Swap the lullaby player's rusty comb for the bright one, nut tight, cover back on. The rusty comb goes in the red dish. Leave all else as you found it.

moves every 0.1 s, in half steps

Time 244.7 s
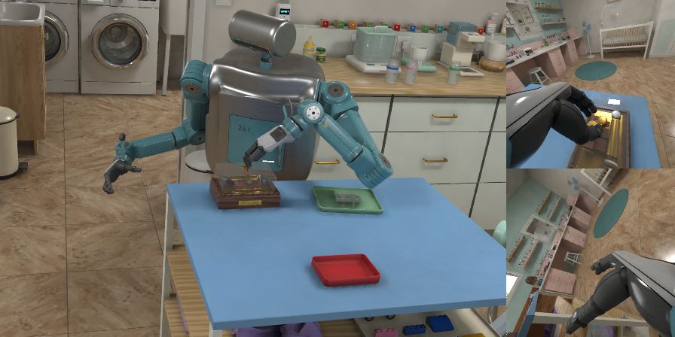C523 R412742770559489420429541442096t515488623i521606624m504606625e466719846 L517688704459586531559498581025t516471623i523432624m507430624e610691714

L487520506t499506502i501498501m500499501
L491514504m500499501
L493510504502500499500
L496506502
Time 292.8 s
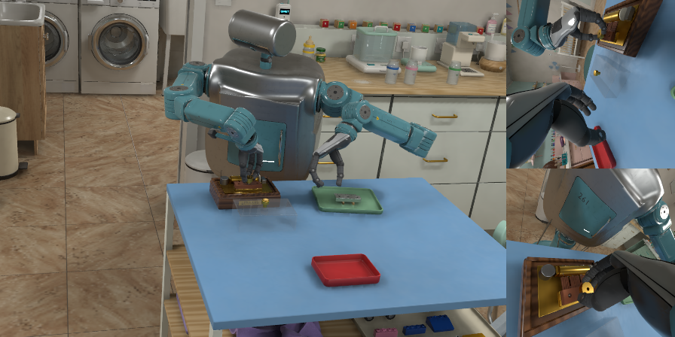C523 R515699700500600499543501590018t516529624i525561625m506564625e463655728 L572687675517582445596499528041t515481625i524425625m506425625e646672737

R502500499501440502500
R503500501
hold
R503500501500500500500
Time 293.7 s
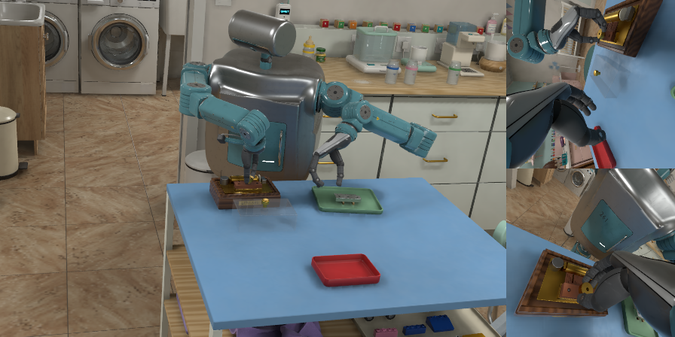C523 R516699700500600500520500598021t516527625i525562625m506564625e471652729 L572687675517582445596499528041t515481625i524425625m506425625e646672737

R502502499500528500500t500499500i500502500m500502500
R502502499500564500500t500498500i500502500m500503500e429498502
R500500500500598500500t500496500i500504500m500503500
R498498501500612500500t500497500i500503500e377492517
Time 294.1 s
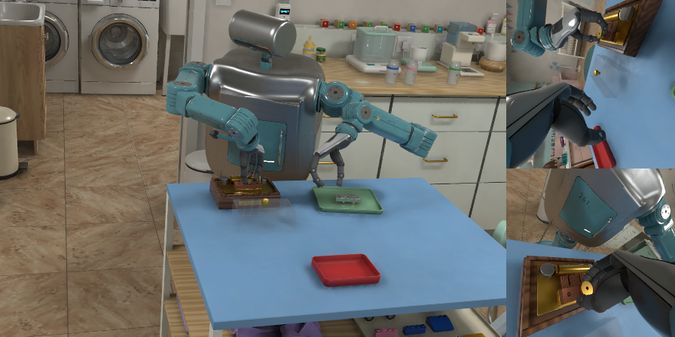C523 R516699700499600499560501580027t516525625i525565625m506567625e457652729 L572687675517582445596499528041t515481625i524425625m506425625e646672737

R500498500501614497500t500499500i500503500
R502498499501614497500t499501500i500502500e393472536
R502500499501610497500i499502500m500501500
R500498500498600496500e442436536
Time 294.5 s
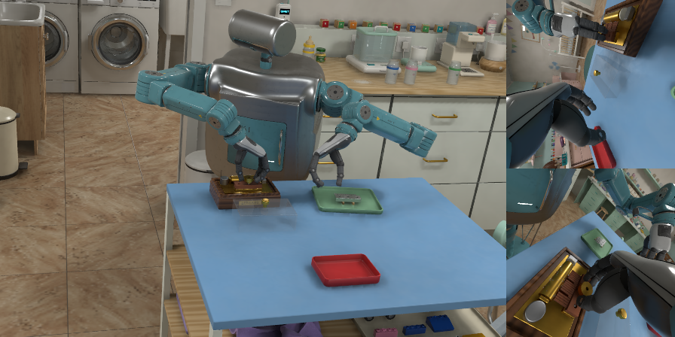C523 R516699700498600500599502511030t516524625i525569625m506569625e436647735 L572687675517582445596499528041t515481625i524425625m506425625e646671737

R500498500498592496500e470408535
R500498500501580497500
R499500498501568497500
R499498498499562498500e547402526
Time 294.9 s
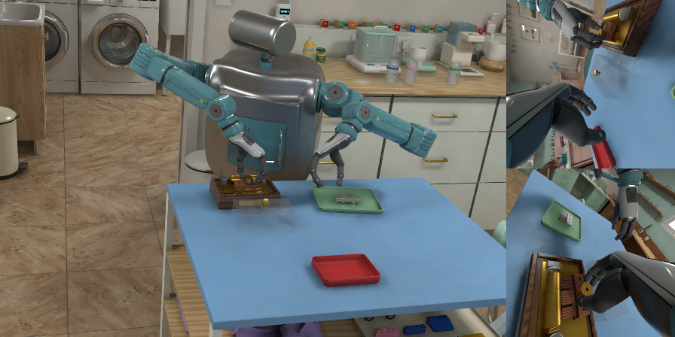C523 R516699699500600500588500453030t515524625i524569626m506569625e434628742 L572687675517582445596499528041t515481625i524425625m506425625e646672737

R498500501500562500500e552414523
R501500502501566502500e534458510
R500500500500570500500e514502493
R500500496499572498500e506526481
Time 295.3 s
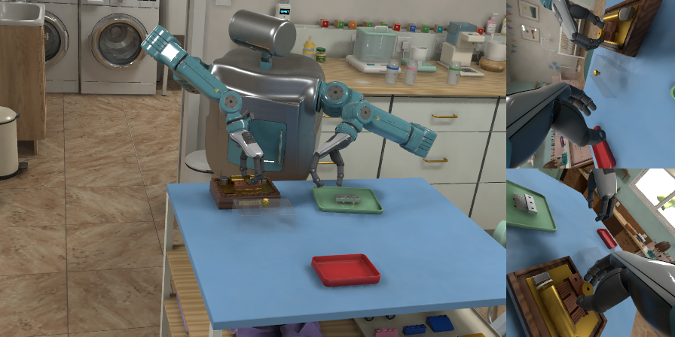C523 R516699700499600501557501418030t515524625i524569626m506569625e442618744 L572687675517582445596499528041t515481625i524425625m506425625e646672737

R501498497499584498500
R501498497499600498500
R502498499500610500500
R499500498500612500500e585520473
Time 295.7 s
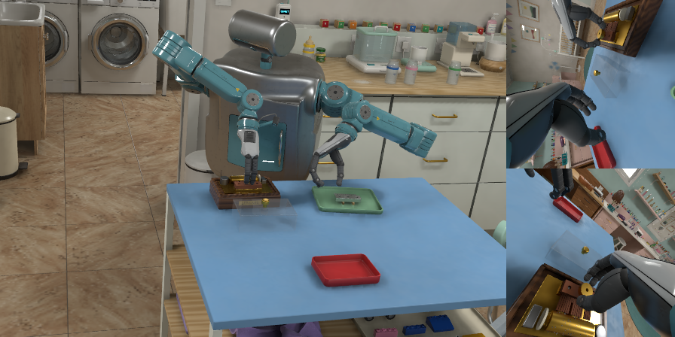C523 R516699699501600501491501400030t515524625i524569626m506569625e453619739 L572687675517582445596499528041t515481625i524425625m506425625e646672737

R500502500498612501500e572564460
R500502500500612500500e558596455
R499502503503582501500e545580469
R499502503501536502500
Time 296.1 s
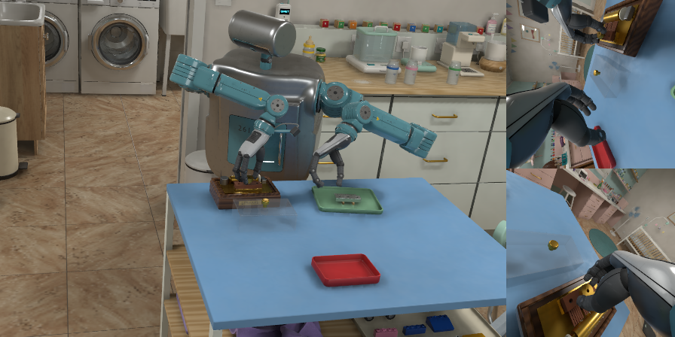C523 R516699699501600500426501433030t515524625i524569626m506569625e465634732 L572687675517582445596499528041t515481625i524425625m506425625e646672737

R499502503501508502500
hold
Rt500502500i500498500m500499500
Rt500506500i500495500m500495500
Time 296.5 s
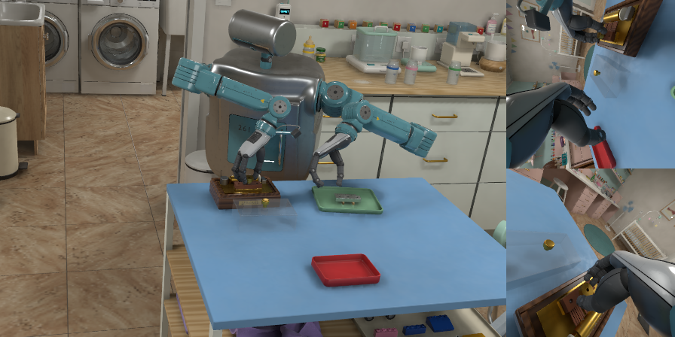C523 R516699699500600500423500436029t515524625i524569625m506569625e466635731 L572687675517582445596499528041t515481625i524425625m506425625e646672737

Ri500495500
Rt500501500i500494500m500495500
Ri500494500m500495500
Ri500494500m500500499
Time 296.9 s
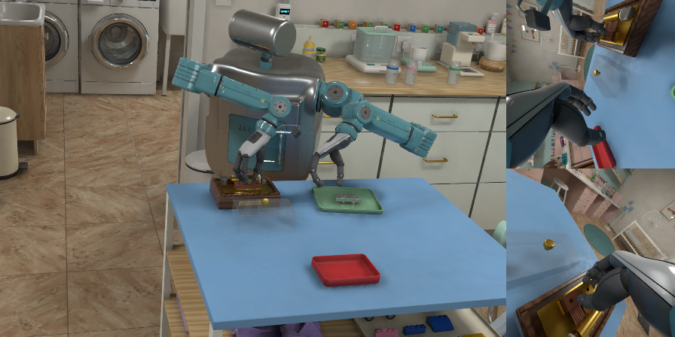C523 R516699699500600500424500436022t515526625i524562626m506564626e466635731 L572687675517582445596499528041t515481625i524425625m506425625e646671737

Rt500505499i500499499m500499499
Rt501512497i499497498m500497498
R501500502500498500500t501515496i499496498m500494498
R500500500500466500500t501513497e466522495
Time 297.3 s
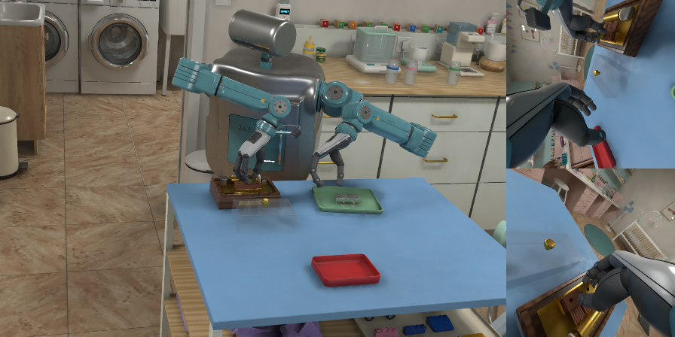C523 R516699699500600500426500433020t516528624i524562625m507564625e466635731 L572687675517582445596499528041t515481625i524425625m506425625e646672737

R499500498500422500500i499494498
R500500500500394500500t500512497e404520505
R500498500500384500500t500514496
R500500500500384500500t499516495i499493498m499494498
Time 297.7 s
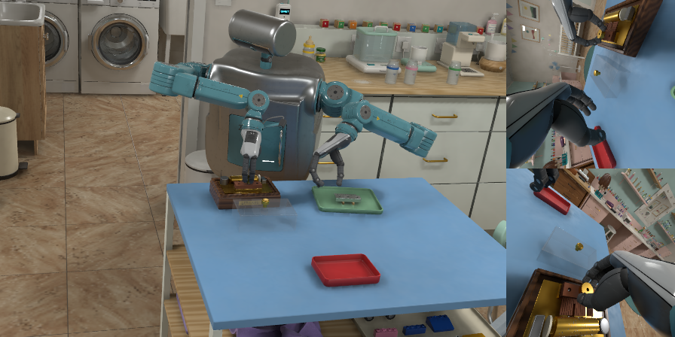C523 R516699699499600501493501400019t517528624i524561625m506563625e448640732 L572687675517582445596499528041t515481625i524425625m506425625e646671737

R500500500500384500500t499517495
R500500500500390500500m500493498
R500500500501398497500e436520525
R499500498501404497500
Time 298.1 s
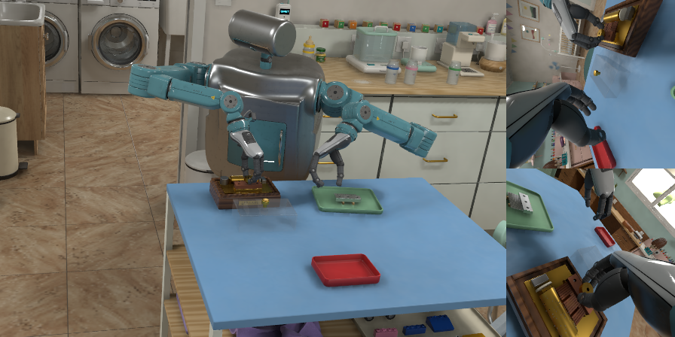C523 R516699700499600500566501424018t517529624i524561625m506563625e432644738 L572687675517582445596499528041t515481625i524425625m506425625e646672737

R499500498499408498500
R499500498500412500500
R499500498502414499500e511534490
R499500498502412499500
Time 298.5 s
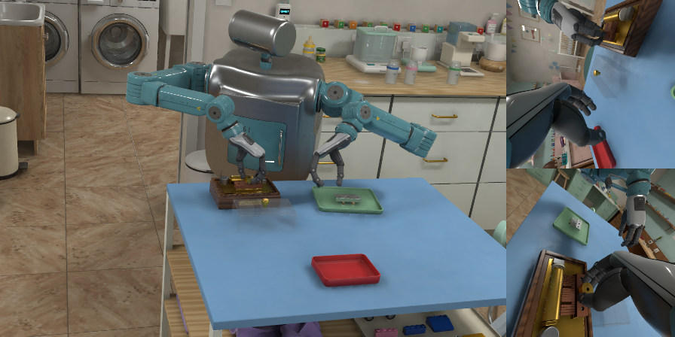C523 R516699700499600500598501479018t517529624i525561625m507563625e429650738 L572687675517582445596499528041t515481625i524425625m506425625e646672737

R499500498502408499500
R499500498500400500500e569530468
R499500498500390500500
R501500497501384502500
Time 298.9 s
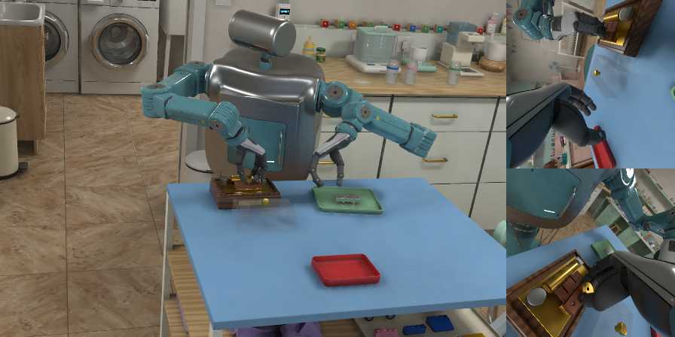C523 R516699700500600499585500552018t516529624i525561625m507564625e442657732 L572687675517582445596499528041t515481625i524425625m506425625e646672737

R500500500503384501500t498515496m499491496e625484473
R500498500501384502500e629466485
R502496499501392502500
R503494501501430502500e581480502
